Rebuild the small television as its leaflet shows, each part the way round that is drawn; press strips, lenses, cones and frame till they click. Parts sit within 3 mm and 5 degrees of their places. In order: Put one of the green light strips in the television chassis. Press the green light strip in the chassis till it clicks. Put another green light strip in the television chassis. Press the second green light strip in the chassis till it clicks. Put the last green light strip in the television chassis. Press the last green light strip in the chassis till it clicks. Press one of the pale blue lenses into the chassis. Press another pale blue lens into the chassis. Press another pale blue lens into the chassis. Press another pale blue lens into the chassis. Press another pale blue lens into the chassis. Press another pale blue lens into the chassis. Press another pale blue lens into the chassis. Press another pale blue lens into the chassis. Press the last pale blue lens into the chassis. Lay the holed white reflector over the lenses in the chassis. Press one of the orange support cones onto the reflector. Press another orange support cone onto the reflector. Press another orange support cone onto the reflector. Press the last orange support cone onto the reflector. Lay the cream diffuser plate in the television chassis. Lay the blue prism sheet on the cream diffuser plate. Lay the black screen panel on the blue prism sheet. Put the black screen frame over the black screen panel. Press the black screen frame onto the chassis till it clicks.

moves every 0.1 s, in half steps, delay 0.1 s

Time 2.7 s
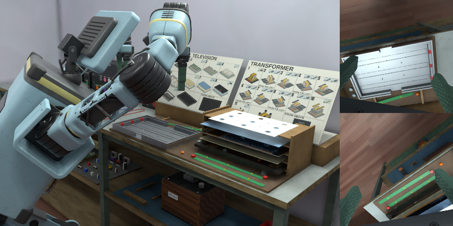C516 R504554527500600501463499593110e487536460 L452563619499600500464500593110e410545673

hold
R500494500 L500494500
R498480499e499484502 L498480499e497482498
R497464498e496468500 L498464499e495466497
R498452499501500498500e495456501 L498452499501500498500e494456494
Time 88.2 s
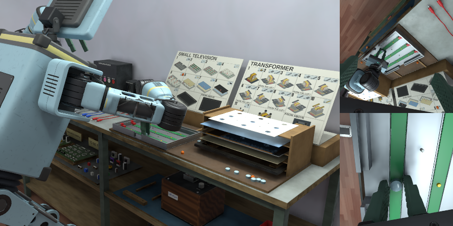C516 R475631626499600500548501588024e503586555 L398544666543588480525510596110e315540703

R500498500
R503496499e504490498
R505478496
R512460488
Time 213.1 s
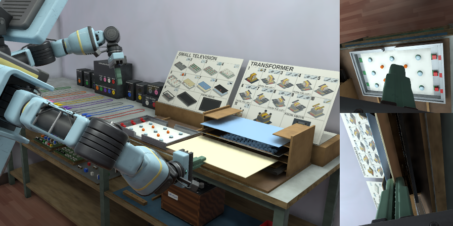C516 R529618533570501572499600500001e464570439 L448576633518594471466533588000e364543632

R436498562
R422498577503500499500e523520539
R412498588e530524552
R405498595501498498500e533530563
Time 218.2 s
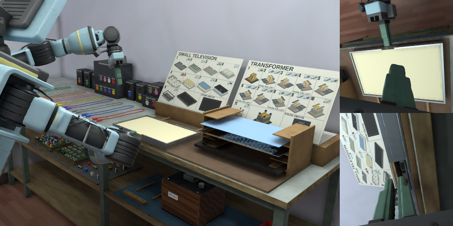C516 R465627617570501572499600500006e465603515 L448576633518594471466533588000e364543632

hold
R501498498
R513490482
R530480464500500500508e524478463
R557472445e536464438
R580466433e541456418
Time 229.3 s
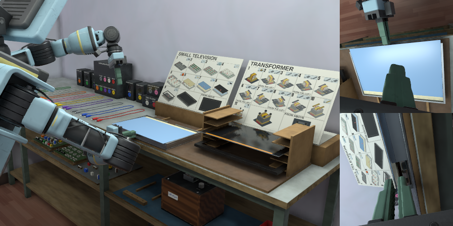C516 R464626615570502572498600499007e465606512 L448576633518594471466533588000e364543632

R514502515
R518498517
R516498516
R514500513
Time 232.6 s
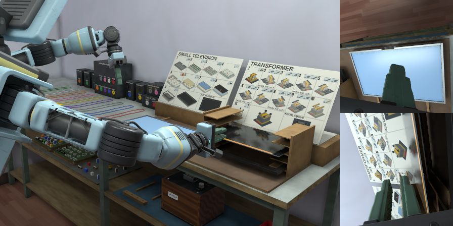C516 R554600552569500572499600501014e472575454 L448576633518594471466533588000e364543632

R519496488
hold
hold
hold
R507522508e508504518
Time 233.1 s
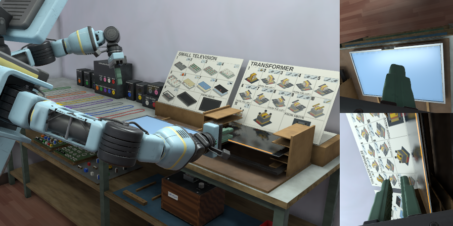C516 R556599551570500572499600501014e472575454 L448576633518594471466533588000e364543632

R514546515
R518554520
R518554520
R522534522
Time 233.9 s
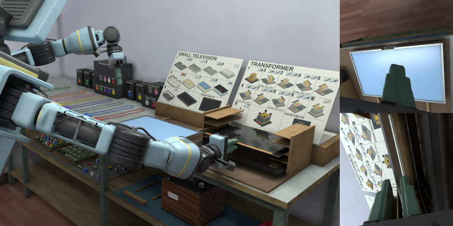C516 R564612559569499572499600501014e475583468 L448576633518594472466533588000e364543632

R520502521
R514500513
R505500503
hold
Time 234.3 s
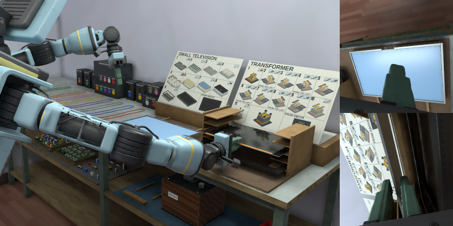C516 R568612563569499572499600501014e477584475 L448576633518594471466533588000e364543632

R500500500498500499486
R500500500
R500500500500500500500
hold
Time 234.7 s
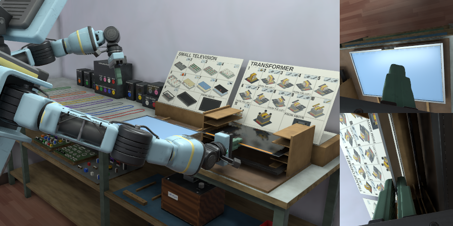C516 R568612563569500572500600500003e477584475 L448576633518594471466533588000e364543632

hold
hold
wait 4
R493494492
R484492484
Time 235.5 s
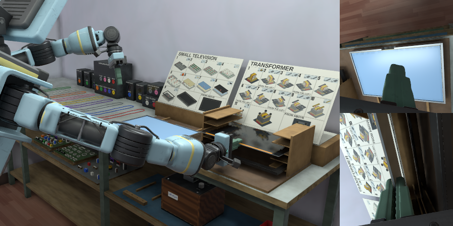C516 R567612563569500572499600500003e476584474 L448576633518594471466533588000e364543632

R470494468
R456496456
R445494443
R436494435
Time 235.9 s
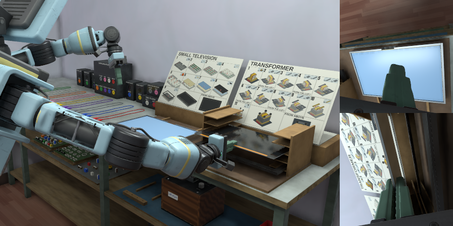C516 R561612555570501572499600500003e475582465 L448576633518594471466533588000e364543632

R434496431
R433496433
R434496434
R439496439
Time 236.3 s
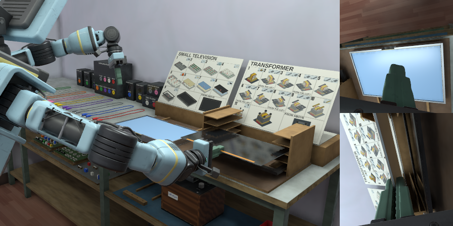C516 R546612540570501572499600500003e468576448 L448576633518594471466533588000e364543632

R445498447
R451498460
R453496489
R450496517
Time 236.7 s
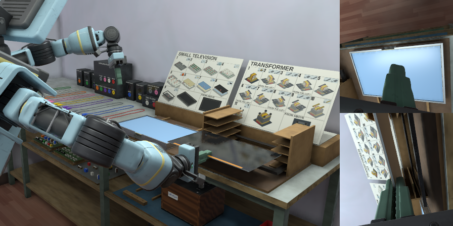C516 R535612530570501572499600500003e462568437 L448576633518594471466533588000e364543632

R446498540
R442498556
R427496573
R414496584504498498500e524528535
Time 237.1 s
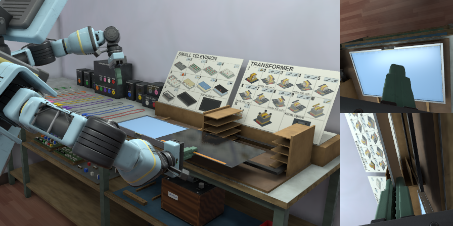C516 R523612539570501571499600499003e463569438 L448576633518594471466533588000e364543632

R407498592e528536547
R406494593
R404500592
R404496592504496498500
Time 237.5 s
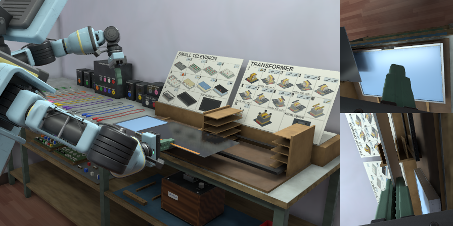C516 R503612558570501571499600500003e468577447 L448576633518594471466533588000e364543632

R404496592e522560594
R406498593e518560603
R407498592e507562611
R405498591e497562616
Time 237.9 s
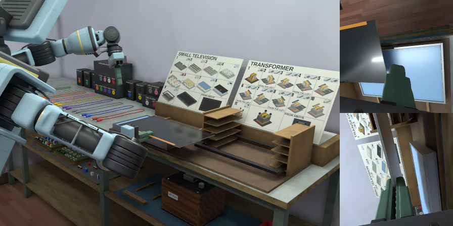C516 R480612581570501572499600500003e473593473 L448576633518594471466533588000e364543632

R412498592e486556619
R424504590e477550614
R455514585e477536595
R488526581
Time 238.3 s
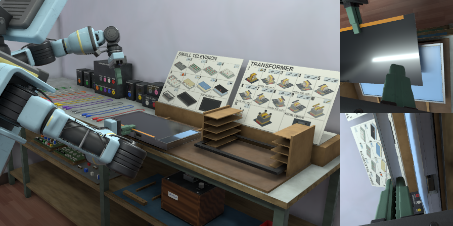C516 R464613598569501572499600500003e471602492 L448576633518594471466533588000e364543632

R514532575
R527534564
R526530550
R521520535
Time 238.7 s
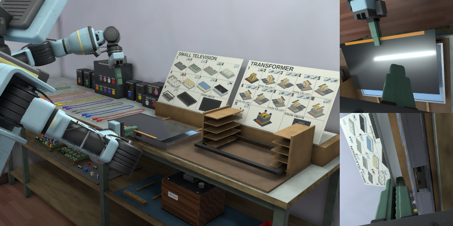C516 R467620613569501572499600500003e466606506 L448576633518594471466533588000e364543632

R512510519
hold
hold
hold
R497504501e499496506
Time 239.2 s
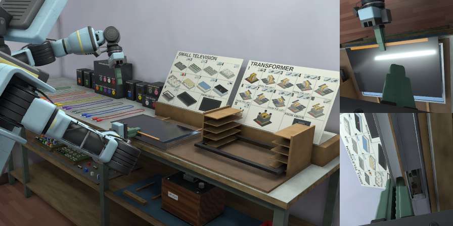C516 R469622617569501572499600500003e465607509 L448576633518594471466533588000e364543632

R496510502501502498500
R496512502
R497512501500500500500
R496504502500500500500
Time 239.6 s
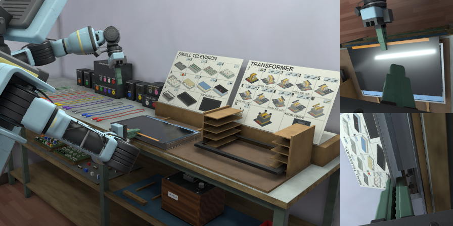C516 R469625617570501572499600500003e464607510 L448576633518594471466533588000e364543632

R494500506
R498500503
R501498498
hold
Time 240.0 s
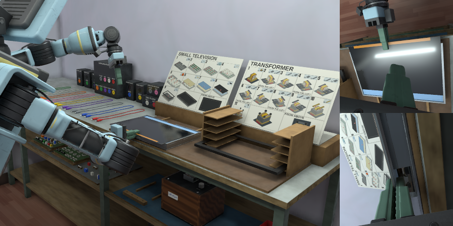C516 R468625618570502571498600499003e464608511 L448576633518594471466533588000e364543632

R501498498500500500510
R500498500500500500508
hold
R500500500
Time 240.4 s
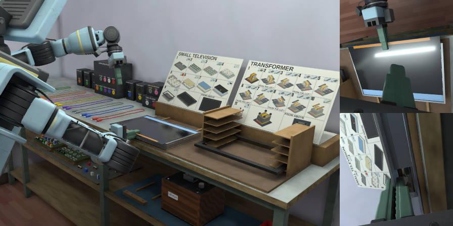C516 R468625618570503572497600499003e464608511 L448576633518594471466533588000e364543632

hold
hold
R498502499
R492500493
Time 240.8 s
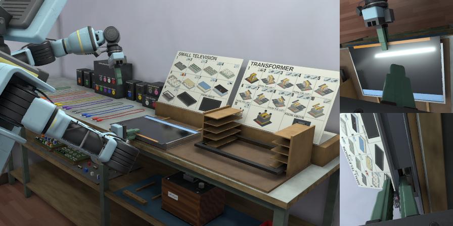C516 R468625618570502572498600499011e464608511 L448576633518594471466533588000e364543632

R487500486
R485500482
R484502484
R484502484
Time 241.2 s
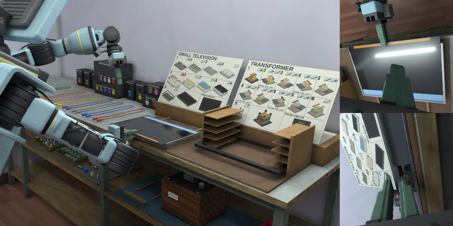C516 R465625615570502572498600499011e464609509 L448576633518594471466533588000e364543632

R487500486
R493500492
hold
hold
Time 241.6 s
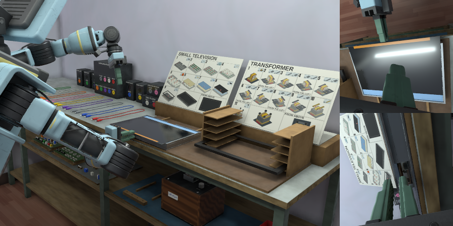C516 R463625612570502572498600499011e464610507 L448576633518594471466533588000e364543632

hold
hold
hold
R499500502
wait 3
R500506500501500498500
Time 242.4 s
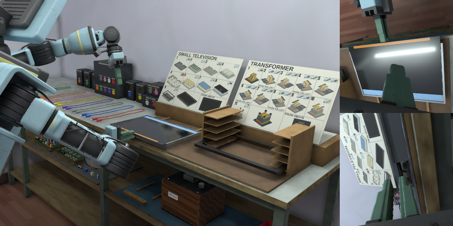C516 R463625613570502572498600499011e463610508 L448576633518594471466533588000e364543632

R502510501502500497500
R508508507
R513502514
R517500519e505490512
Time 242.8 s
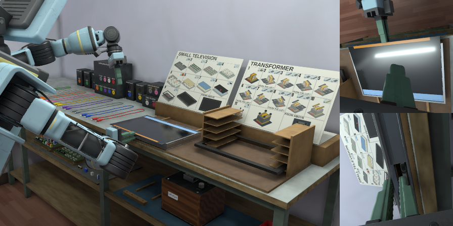C516 R464627614570500572499600500011e463610508 L448576633518594471466533588000e364543632

R519500518
R518498517
R514500515
R511500513
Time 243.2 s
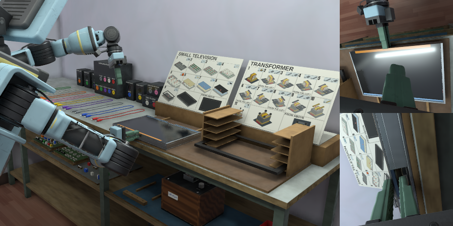C516 R468627617570500572499600500011e463609510 L448576633518594471466533588000e364543632

R508500510
R498500496
R486500485
R483500481
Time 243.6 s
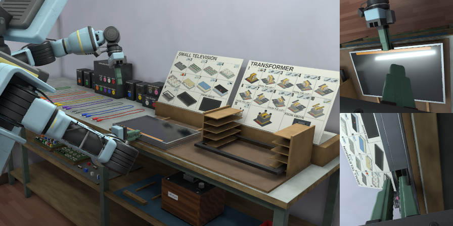C516 R468627618570501572499600500011e463609511 L448576633518594471466533588000e364543632

R484500484
hold
R497500498
hold
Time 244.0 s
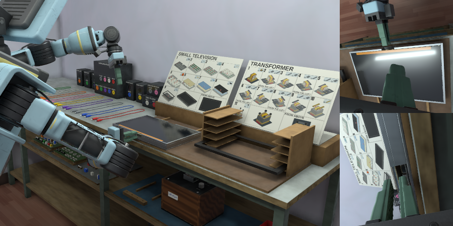C516 R466627615570501572499600500011e463610509 L448576633518594471466533588000e364543632

hold
R514496485488500512500e518480485 L475500506
R527492469476500525523e534462466 L451500513
R539490460466500534500e541448457 L431498520
R545492455460500537500e542438455 L422498519
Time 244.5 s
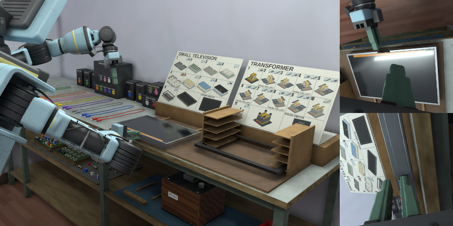C516 R471626610568522570484597484028e469603503 L439576635518594472466533588000e354544641

R549492452459500539500e540432459 L421500521
R549492452458500540500 L421500521
R547492451457500542500 L421500521e421502537
R545490450457500542500 L421498521
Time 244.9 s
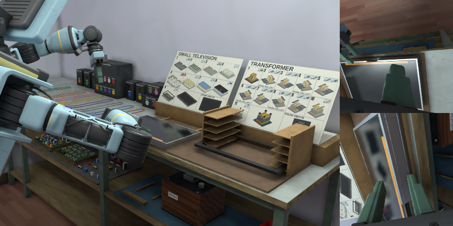C516 R480624601558556559461583459034e475592497 L423576639518594472466533588000e341545650

R544492449457500542500 L421498521
R545490447459502543500 L421500521499498502500
R542488448459502543500 L422500522
R540486447458500540500 L422500522
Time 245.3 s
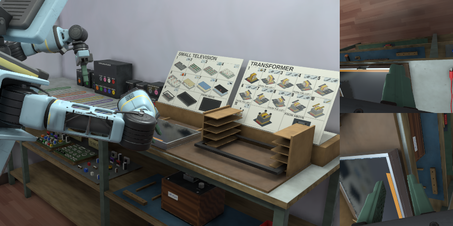C516 R490621590535586536440551438034e479580493 L406576644518594472465533588000e324546656

R540484447458500540500 L423500520e429506510
R539482449461500540500 L426500519e430504505
R531484458466500534500 L442500517e443500502
R523490469474500524500 L459500511e461504500
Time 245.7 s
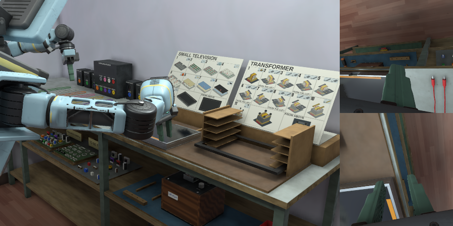C516 R499618578507599508431511428034e480573498 L390576649518594472465533588000e308548658

R515492483486500513500 L479498504
R504500493
L500498500
hold
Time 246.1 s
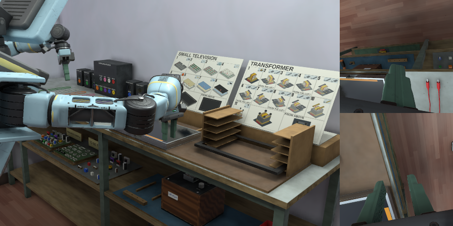C516 R501616575499600499431499428034e479571503 L386575650518594471465533588000e302548658

hold
hold
hold
L502502501
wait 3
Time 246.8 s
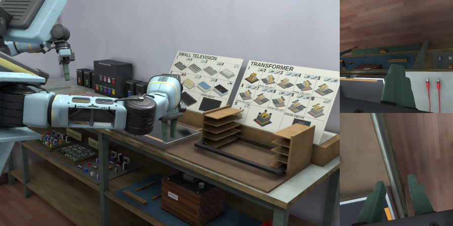C516 R501616576499600499431499428034e479571503 L386576650518594471465533588000e303548658

B501499500
B503495500
B506490500
B508485499
B511480499
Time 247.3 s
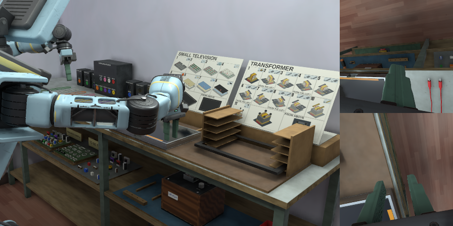C516 R504616575499600499431499428034e482571502 L389576649518594471465533588000e305548657

B513475499
B515472499
B517469499
B519466499
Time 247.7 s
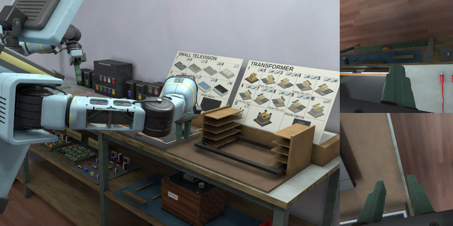C516 R516616571499600499431499428034e493571498 L402576646518594471465533588000e317548654

B520464499
B520464498
B520464498
B519464499
